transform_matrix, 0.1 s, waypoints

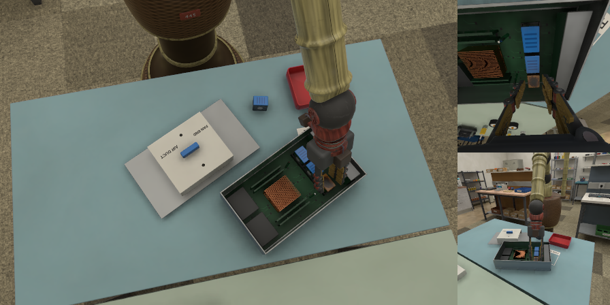R 770 211 63, 35 12 -93, -34 94 -1, 41. Camera 873 -80 914, -27 8 -96, 28 96 1
matrix: -0.874 -0.343 0.345 0.770 -0.321 0.939 0.119 0.211 -0.365 -0.007 -0.931 0.063; gripper: 0.041

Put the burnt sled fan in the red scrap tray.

matrix: -0.873 -0.343 0.347 0.770 -0.321 0.939 0.120 0.211 -0.367 -0.007 -0.930 0.053
